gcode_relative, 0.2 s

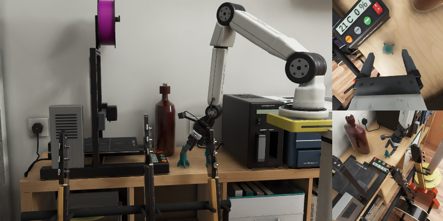R 387 -324 71, 46 -30 -84, -54 -84 0, 64. Camera 647 877 406, -14 -98 -15, -99 14 0

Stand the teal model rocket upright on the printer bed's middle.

G91 G1 X6.4 Y-5.0 Z-12.2 A0.0 B0.0 C0.0 S46.8
